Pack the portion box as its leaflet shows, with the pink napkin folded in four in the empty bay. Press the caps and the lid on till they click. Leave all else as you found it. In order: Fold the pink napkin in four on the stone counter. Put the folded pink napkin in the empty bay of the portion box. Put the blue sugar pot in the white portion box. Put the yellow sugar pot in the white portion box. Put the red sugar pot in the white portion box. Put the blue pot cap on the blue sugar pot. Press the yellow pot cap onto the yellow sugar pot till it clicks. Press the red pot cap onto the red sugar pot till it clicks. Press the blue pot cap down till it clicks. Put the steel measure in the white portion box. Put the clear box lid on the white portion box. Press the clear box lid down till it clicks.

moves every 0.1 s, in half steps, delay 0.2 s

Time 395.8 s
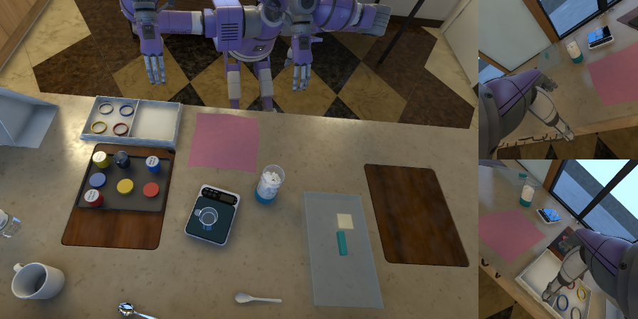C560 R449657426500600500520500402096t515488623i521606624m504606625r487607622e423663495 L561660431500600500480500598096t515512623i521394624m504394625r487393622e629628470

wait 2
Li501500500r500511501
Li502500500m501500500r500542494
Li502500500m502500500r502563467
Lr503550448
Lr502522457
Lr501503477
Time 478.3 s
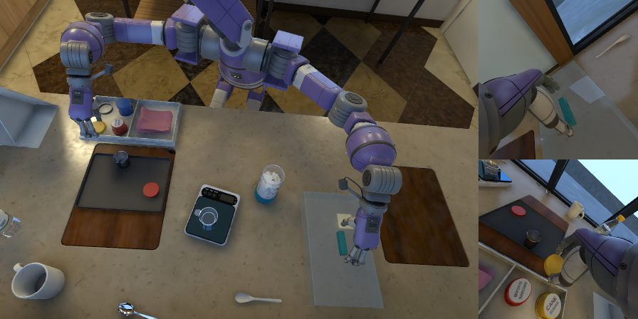C560 R396686387500600500496500400044t515518624i525576625m506576625r490542556e387662478 L595686295500600500504500600088t515505624i524402626m507402625r490460566e601656391

R472498548
R486498524
R496500508
hold
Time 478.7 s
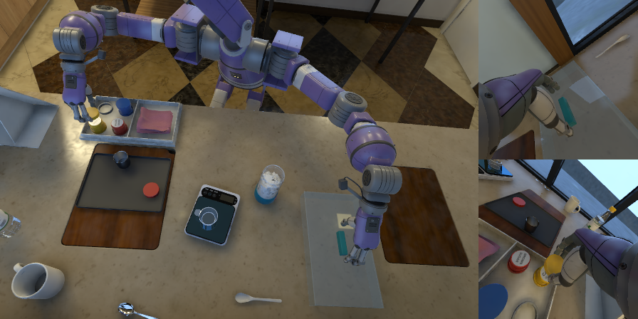C560 R389685399500600500496500400044t515518624i525576625m506576625r490542556e387664492 L595686295500600500504500600088t515505624i524402626m507402625r490460566e601656391

hold
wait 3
R498522498
R496542498
R496548500
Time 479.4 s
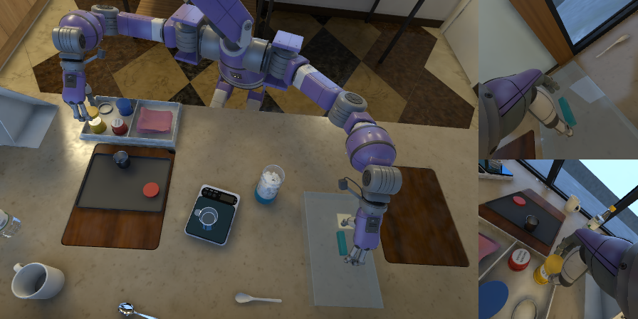C560 R389685400500600500496500400044t515518624i525576625m506576625r490542556e388664493 L595686295500600500504500600088t515505624i524402626m507402625r490460566e601656391

R498542500
R500534500
R500530500
R500528500
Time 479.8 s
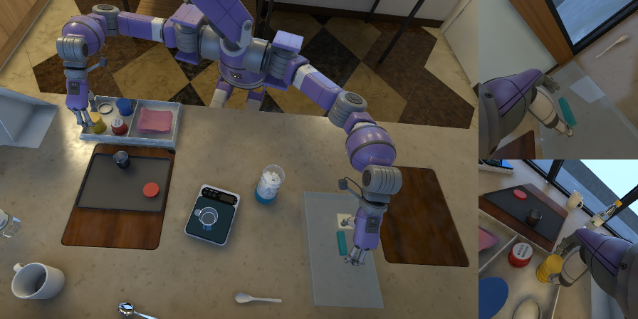C560 R388694400500600500496500400044t515518624i525576625m506576625r490542556e388665495 L595686295500600500504500600088t515505624i524402626m507402625r490460566e601656391

R500526500
R500524500
hold
Rt506542485i496478494r500501500
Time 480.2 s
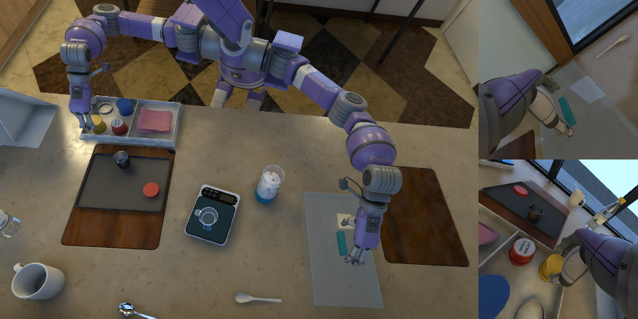C560 R388698399500600499496499400043t515518624i525575625m506576625r490542556e388666496 L595686295500600500504500600088t515505624i524402626m507402625r490460566e601656391

Rt504542485i497479495
Rt503533491i498484497m500484496
R500512502t501511498i500495499m500494499
R500506500t500499500i500501500m500501500r500499500
R500502500t500499500i500501500m500501500
R500498502t500499500i500502500m500501500
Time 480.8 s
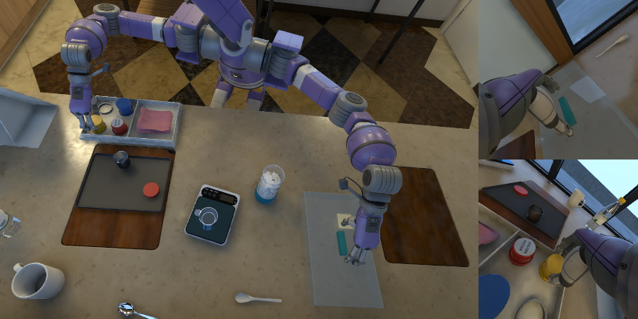C560 R388698399500600499496499400044t514517624i525575625m506576625r490543556e388666497 L595686295500600500504500600088t515505624i524402626m507402625r490460566e601656391

Rt500499500i500502500m500502500
Rt501495500i500505500m500505500r500500501
Rt501490500i499510500m500512500r500499505
R500496498r500498506
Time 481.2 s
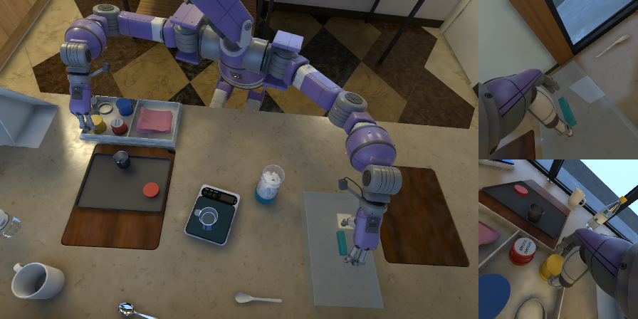C560 R388698400500600500496500400049t514514624i525578625m506578625r490542556e388666496 L595686295500600500504500600088t515505624i524402626m507402625r490460566e601656391

R504472494t500495500m500505500r500498506
R514452484t500499500m501500500r500499505e496488476
R538458460t500501500e494486454
R562482436e494488434
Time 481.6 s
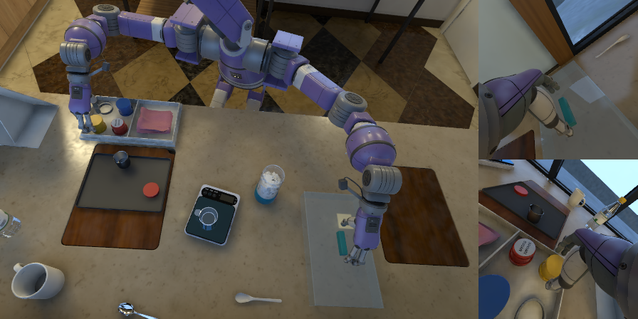C560 R388696399500600500496500400068t515505624i524587625m506589625r490540562e388665496 L595686295500600500504500600088t515505624i524402626m507402625r490460566e601656391

R576500420
R576504418r500500501
R576504420
R578504420
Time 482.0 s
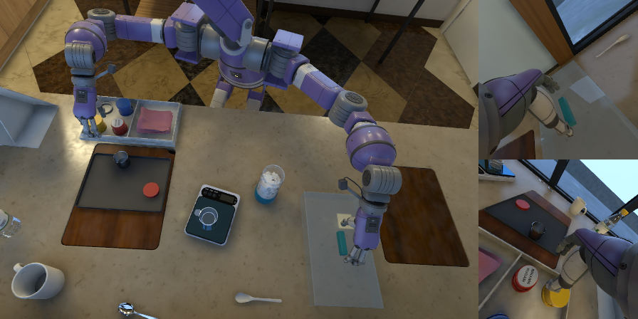C560 R399691388500600500496500400067t515506624i524588625m507588625r490540565e387663483 L595686295500600500504500600088t515505624i524402626m507402625r490460566e601655391

R578504420e520490410
R576504420
R574504420
R578504418
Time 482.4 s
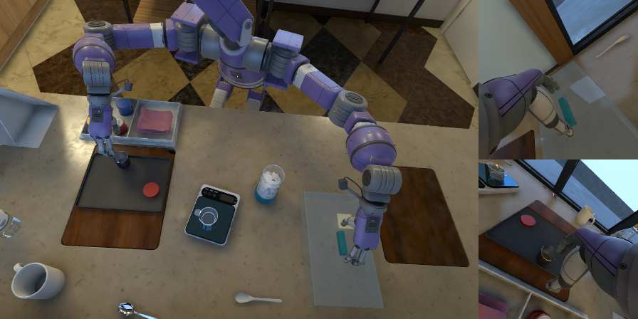C560 R417692369500600501496501400067t515506624i524588625m507588625r490540566e391661459 L595686295500600500504500600088t515505624i524402626m507402625r490460566e601656391

R576506420
R574504422498498500500e550488420
R570504428e552492426
R564500434e554490432
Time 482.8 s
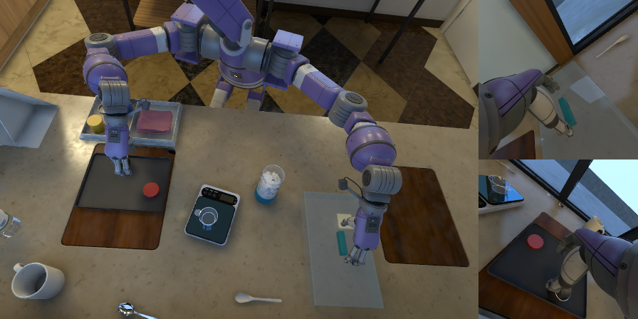C560 R432693353500600501496501400067t515506624i524588625m507588625r490540566e401660440 L595686295500600500504500600088t515505624i524402626m507402625r490460566e601655391

R550506450
R532500466
R516504482
hold
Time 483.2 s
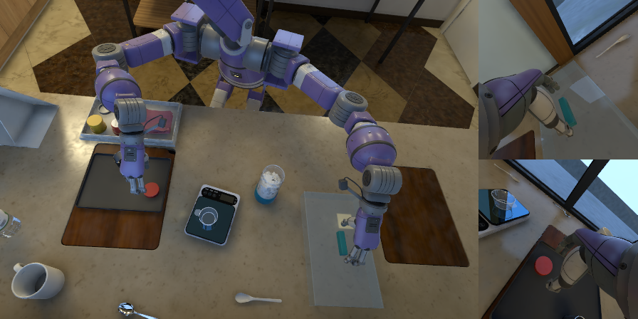C560 R443693341500600500497500400067t515506624i524588625m507588625r490540566e408659431 L595686295500600500504500600088t515505624i524402626m507402625r490460566e601655391

hold
hold
hold
R502518500t500502500i500499500
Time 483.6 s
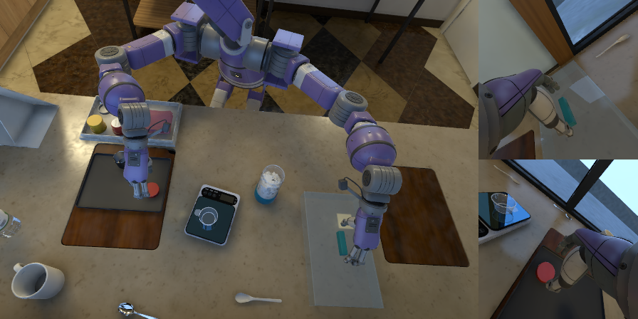C560 R445693339500600500497500400067t515506624i524588625m507588625r490540566e411659429 L595686295500600500504500600088t515505624i524402626m507402625r490460566e601655391

R502538500t500511500i499494500m499495500r500500499
R500552500t500503500i500497500m500498500r500501500
R500550500t500508500i500496500m500496500
R500542500t500497500i500501500m500499500
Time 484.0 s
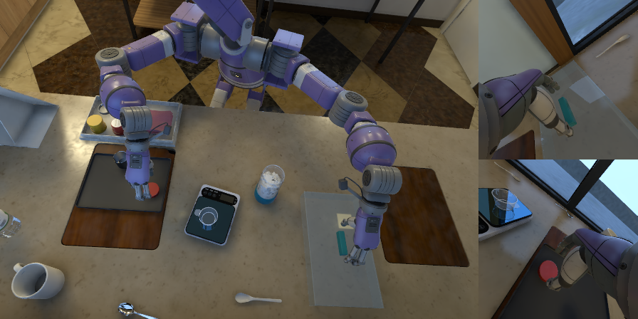C560 R446698339500600500497500400059t515511624i524584625m506586625r490540566e410661429 L595686295500600500504500600088t515505624i524402626m507402625r490460566e601655391

R500532500
R498518500i500501500r500499500
hold
hold
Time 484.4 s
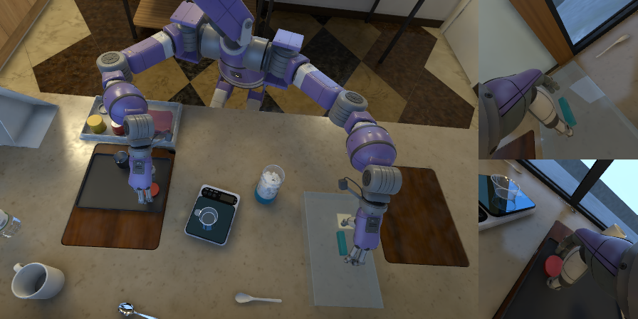C560 R446706339500600500497500400059t515510624i524584625m506584625r490541566e410665429 L595686295500600500504500600088t515505624i524402626m507402625r490460566e601655391

hold
Rt500506500i500495500m500495500
R500502500
Ri500495500m500495500
Rt500504500i500495500m500496500
Rt500504500i500495500m500496500
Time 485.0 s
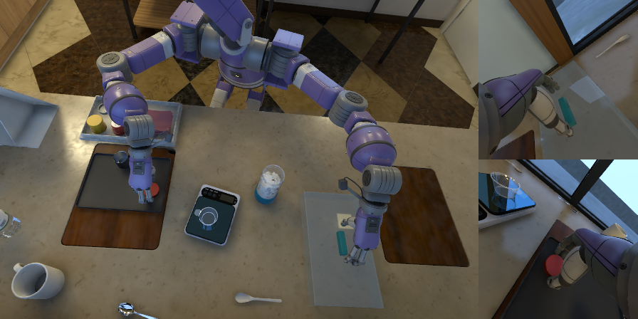C560 R446706339500600500497500400052t515513624i524580625m506581625r490540566e409666429 L595686295500600500504500600088t515505624i524402626m507402625r490460566e601655391

Rt500499500i500501500m500496500
Rt501508499i500497499
R500494500t502525495i499489498m500491497r500501498
R500470500t503539488i498481496m500484494r500500497
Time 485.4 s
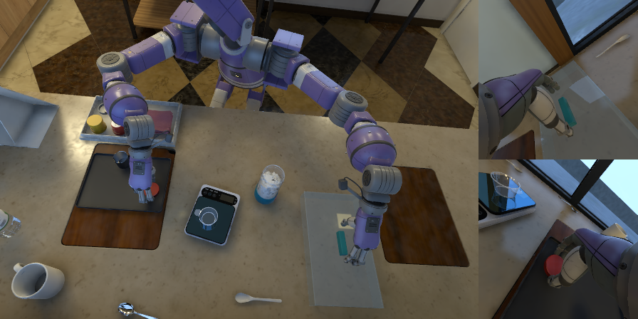C560 R446707339500600500497500400048t515514624i524578625m506577625r490540566e409666429 L595686295500600500504500600088t515505624i524402626m507402625r490460566e601655391

R500442502t503541486i498479495m499481493r500500497
R494420510t503541486i498477495m499479494r500500497e498456504
R484414524r500500497
R466434552r500500497
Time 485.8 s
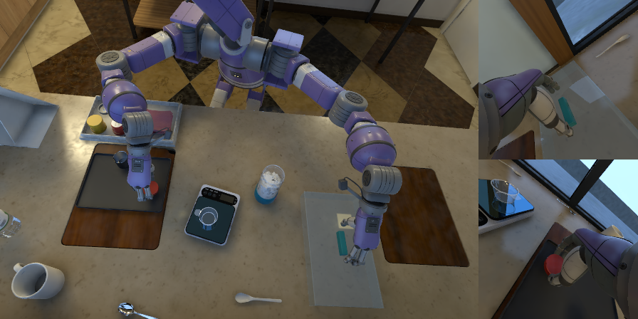C560 R445701339500600500497500400044t515518624i524577625m506577625r490540563e410664429 L595686295500600500504500600088t515505624i524402626m507402625r490460566e601655391

R454462574t504541485r500500497
R444486588
R440492592t505542485m500480493r500501497
R442498592e450502590
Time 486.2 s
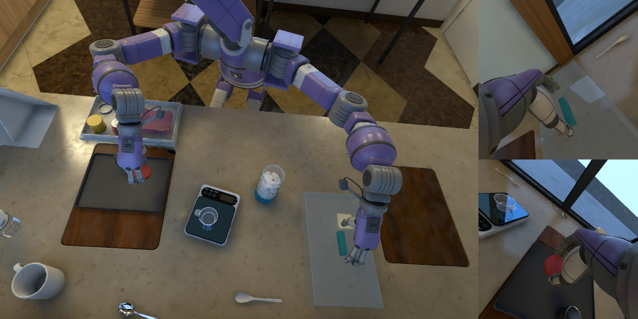C560 R440688348500600499497499400043t515518624i525576625m505576625r490540560e404658437 L595686295500600500504500600088t515505624i524402626m507402625r490460566e601655391

R442498592
R442498592r500501499
R442498592
R440496592
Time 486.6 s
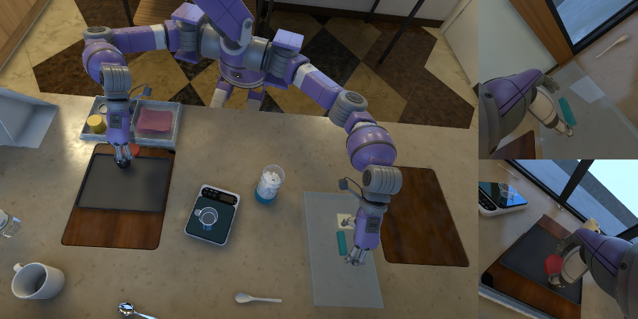C560 R428686367500600499497499400043t515518624i525576625m505576625r490541557e393658455 L595686295500600500504500600088t515505624i524402626m507402625r490460566e601655391

R442496590i496478495r500501499
R448498582
R454498574
R464498556
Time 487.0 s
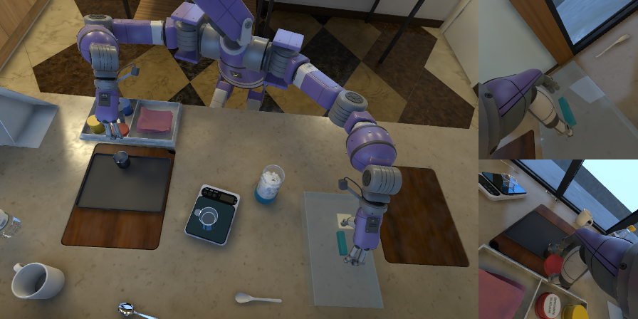C560 R416686386500600499497499400043t515518624i525576625m505576625r490542556e388661476 L595686295500600500504500600088t515505624i524402626m507402625r490460566e601655391

R474498540
R486500520
hold
hold
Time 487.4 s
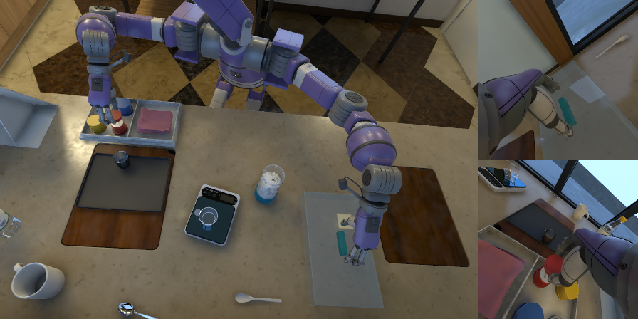C560 R408685399500600499497499400043t515518624i523576625m505576625r490543555e387662491 L595686295500600500504500600088t515505624i524402626m507402625r490460566e601655391

hold
hold
hold
hold
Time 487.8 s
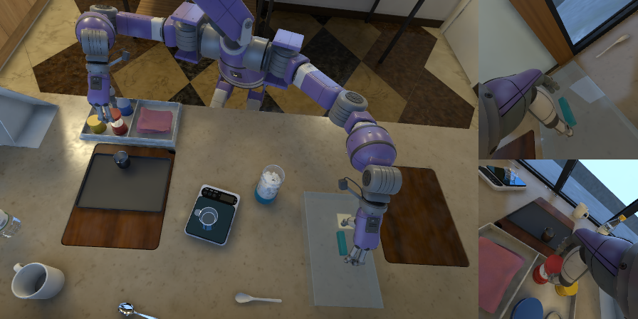C560 R408685399500600500497500400043t515518624i523576625m505576625r490543555e387662491 L595686295500600500504500600088t515505624i524402626m507402625r490460566e601655391

R502520498t503541485i498477494m501479493
R502542498
R502548498
R500542500
R500534500
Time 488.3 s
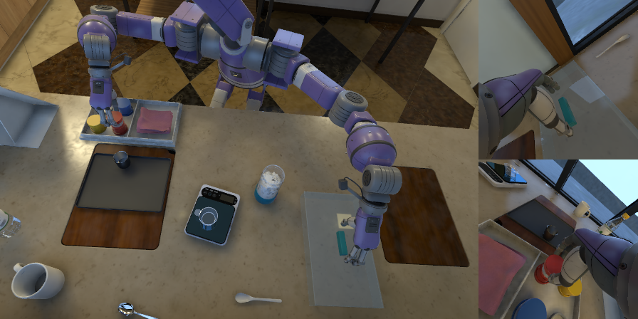C560 R408692399500600500497500400044t515518624i524576625m506576625r490543555e387663492 L595686295500600500504500600088t515505624i524402626m507402625r490460566e601655391

R500532500
R500530500
R500526500
R500524500
